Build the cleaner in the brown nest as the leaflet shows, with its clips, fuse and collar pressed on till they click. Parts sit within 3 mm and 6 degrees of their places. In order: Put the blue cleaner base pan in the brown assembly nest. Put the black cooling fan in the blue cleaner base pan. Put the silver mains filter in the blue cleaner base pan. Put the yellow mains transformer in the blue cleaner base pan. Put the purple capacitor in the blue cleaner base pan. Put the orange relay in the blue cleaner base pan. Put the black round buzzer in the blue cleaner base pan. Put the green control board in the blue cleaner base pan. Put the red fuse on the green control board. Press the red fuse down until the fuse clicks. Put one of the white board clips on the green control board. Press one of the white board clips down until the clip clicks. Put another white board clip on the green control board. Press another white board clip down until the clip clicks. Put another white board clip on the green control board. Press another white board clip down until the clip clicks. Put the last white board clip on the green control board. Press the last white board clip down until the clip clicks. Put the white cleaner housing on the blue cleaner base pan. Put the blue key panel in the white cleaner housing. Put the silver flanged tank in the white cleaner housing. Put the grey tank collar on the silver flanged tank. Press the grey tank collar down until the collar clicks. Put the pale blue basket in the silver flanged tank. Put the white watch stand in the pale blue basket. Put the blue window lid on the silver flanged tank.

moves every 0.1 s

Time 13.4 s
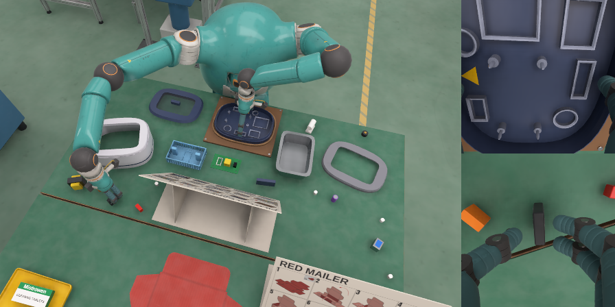C559 R393761362500600500583500444028t500477645i512522646m488522646e398696437 L511767445498600496474495404126t500569647i512420644m488420644e575672431

R500512498t500505500 L500498499i500511502m500511503
R500511499t500505500i500495500m500495500 L500498499t500501500i500502501m500504501
R500509500t500505500i500495500m500495500 L500495500t500492502i500506502m500508502
R500506500t500505500 L500491500t500484504i500513504m500513504
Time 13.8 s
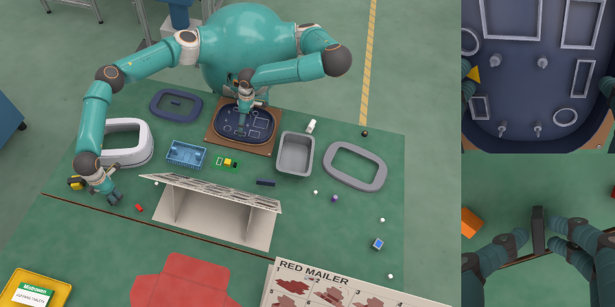C559 R393766362500600500583500444015t500483645i512515647m488515647e398698436 L511765445498600495474495404120t500568646i512430647m488431647e575671431

Rt500505500i500495500m500495500 L500488500t500478504i500518504m500517504
Rt500505500i500495500m500495500 L500487500t500507499i500498499m500497499
Rt500499500i500498500m500495500 L500491500t500514497i500492497
Rt500507497i500495498m500495498
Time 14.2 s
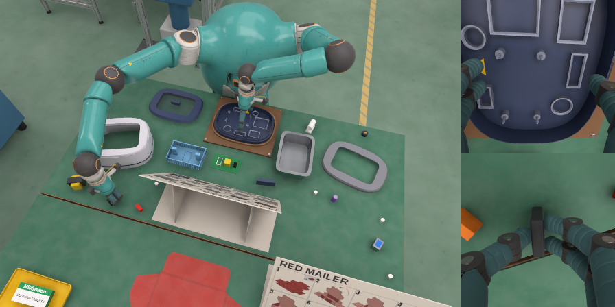C559 R393767362500600500583500444009t500486646i512512647m488512647e398698436 L511760445498600495474495404108t500563648i512437649m488437648e577669433

Rt500514493i500490495m500491495
Rt500521490i500486494m500487494
R500498500t500519491i500487494m500487494 L501499500t500494500i500503500m500503500
R501488500501499500500 L508495498t500485500i500512500m500511500
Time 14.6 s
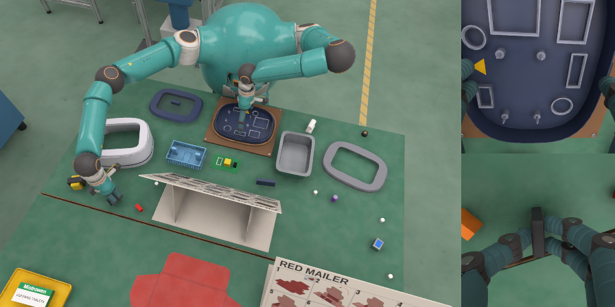C559 R393766362500600500583500444006t500488645i512511646m488511646e398698436 L511760445498600495474495404117t500568646i512433647m488433647e577669433

R503477501500498500500i500486494 L517490496501500500500t500488500
R513466507500493500500 L529483493t500492499i500511499m500510499
R525461515500487500500 L539478492501501499500t500496500i500511500m500510500e548493517
R539470522500479499500 L544475491501501499500t500497500i500512500m500511500e553494523
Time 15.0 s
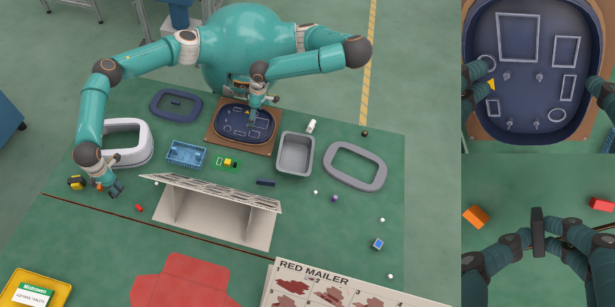C559 R399753365500600500588500453006t500488645i512511646m488511646e397692440 L523753442499600497473496404091t500555646i512447646m488446647e593667437

R548482528501473500500 L546473490502500499500t500495500i500513500m500512500e555498527
R553489531501471500500 L548472489t500493500i500512500m500511500e554502531
R554490531500471499500 L547472488501501499500t500492500i500512500m500512500e549504533
R555491531500470499500 L544474489501501499500t500492500i500512500m500512500
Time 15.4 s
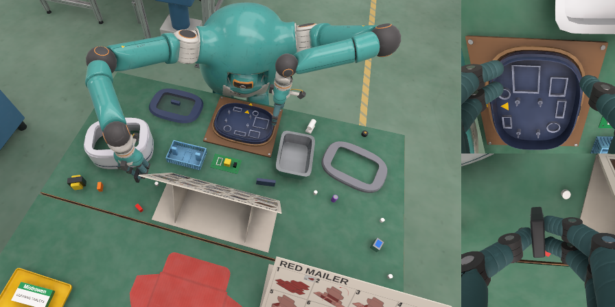C559 R421747378500600499600500493006t500488645i512511646m488511646e392688448 L544741438499600499472498404071t500548646i512461647m488459647e616668451

R555491531501470499500 L539477491501501499500t500492500i500505500m500511500e535514524
R554491531501470499500 L530483493501500499500t500492500i500505500m500505500
R554491531501471499500 L520489495501500499500t500490500i500503500m500504500
R554491531501471500500e512490490 L510494497t500496500i500501500m500501500
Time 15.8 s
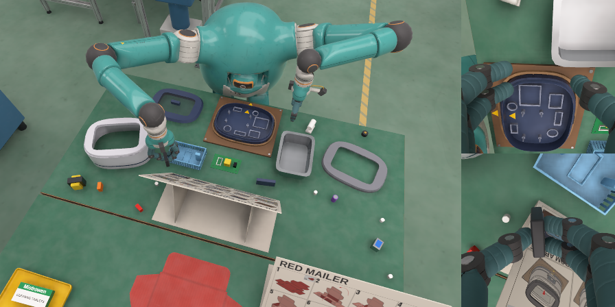C559 R445743392500600500593500538006t500488645i512511646m488511646e394685447 L557734435500600500472500404053t500539646i512469647m488468647e628672459

R553491530501471500500e516488487 Lt500495499i500505499m500506499
R551494529501472499500e517490486 Lt500497500i500501500m500501500
R546499526501475499500e517493485 Lt500495500i500501500
R529509517500484499500 Lt500493499i500504499m500504499
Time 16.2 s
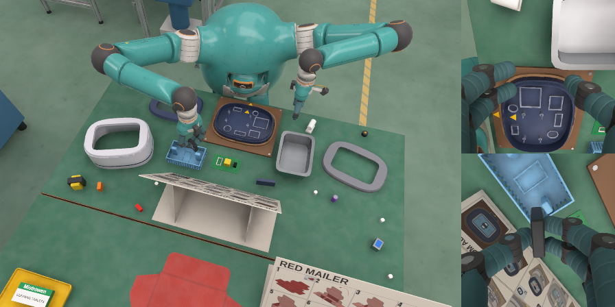C559 R466740404500600500570500572006t500488645i512511646m488511646e401681441 L558733434500600500472500404045t500534646i512471646m488471647e628672460

R513516507500493499500 Lt500497500i500499500m500499500
R503513502 Li500499500m500499500
hold
hold
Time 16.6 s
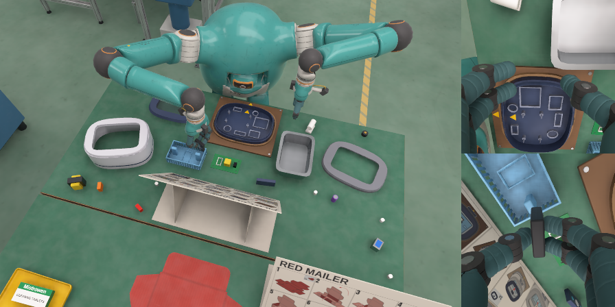C559 R470745406500600500565500576006t500488645i512511646m488511646e402682439 L558733434500600500472500404043t500531646i512471646m488471647e628672460

hold
B500502496
B500506486
B501511472
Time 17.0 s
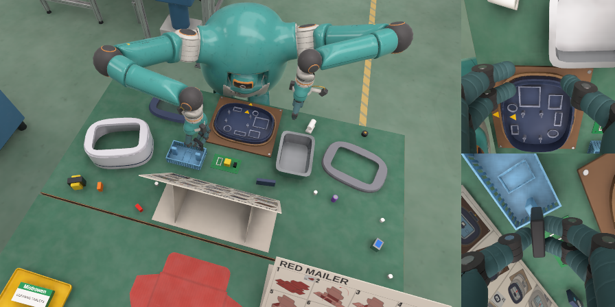C559 R468745408501600500567500574006t500488645i512511646m488511646e402682441 L557733433500600500469500405043t500531646i512471646m488471647e628672458

B502517458
B502523446
B502526437
B503529431
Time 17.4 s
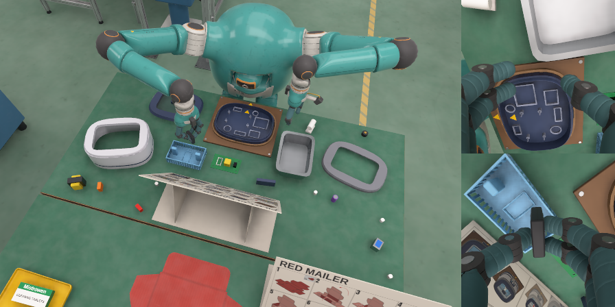C559 R460745416500600500579500562006t500488645i512511646m488511646e400682459 L552733426500600500453500412043t500531646i512471646m488471647e626672440

B503530429
B503529428
B503528431
B503526438
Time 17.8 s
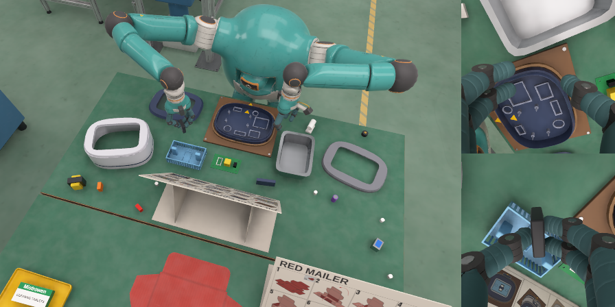C559 R452745429501600500590500543006t500488645i512511646m488511646e402682483 L544733419500600500436500423043t500531646i512471646m488471647e619672416

B503522448
B502516460
B501511473
B500505487
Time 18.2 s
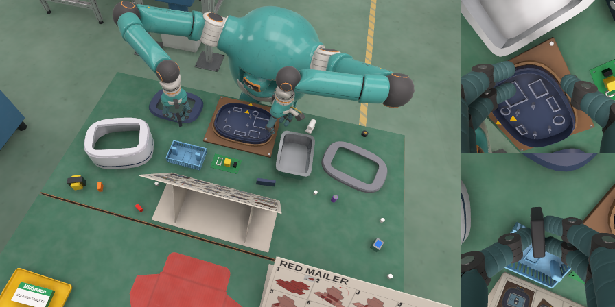C559 R448745435500600500594500533006t500488645i512511646m488511646e406682497 L539733415500600500428500431043t500531646i512471646m488471647e612672403

hold
hold
hold
hold
